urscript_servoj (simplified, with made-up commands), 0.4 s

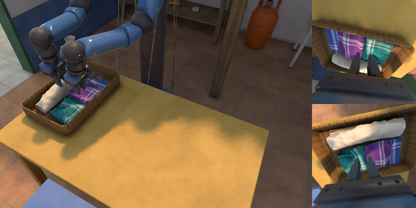R joints -15 26 74 2 -106 -74, 549 -81 133, -10 0 -99, -99 0 10, 24. L joints -16 26 73 15 -100 -71, 548 19 132, -11 -24 -96, 99 0 -11, 24. Torso joints 763. Base. Camera 1043 638 810, -61 -32 -72, -47 88 2
right: servoj([-0.2671, 0.4496, 1.2982, 0.0303, -1.8460, -1.2970])
right: rq_move(190)
left: servoj([-0.2829, 0.4542, 1.2656, 0.2688, -1.7482, -1.2310])
left: rq_move(191)
set_torso([0.763])
set_base([0.000, 0.000, 0.0000])

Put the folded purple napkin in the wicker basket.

right: servoj([-0.3131, 0.2743, 1.6715, -0.0140, -1.9136, -1.2619])
right: rq_move(122)
left: servoj([-0.3264, 0.2778, 1.6466, 0.2307, -1.8078, -1.1807])
left: rq_move(123)
set_base([0.000, 0.000, -0.0001])
